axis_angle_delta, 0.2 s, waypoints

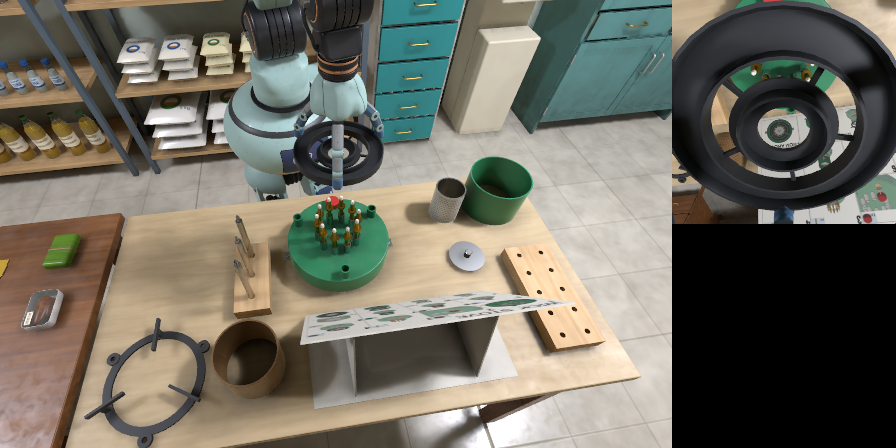R 349 -48 337, -1 0 -100, 88 47 0, 142, tips 0 -88 143, 76 44 143, -76 44 143. Base. Camera 778 -304 766, -52 30 -80, 51 86 -1

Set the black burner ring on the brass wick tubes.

position: -0.1 -0.1 -5.1; rotation: -0.19 -0.96 -0.19 0.3; thumb: 0.0 1.6 0.5; index: -2.4 -1.2 0.8; middle: 2.4 -1.4 0.8
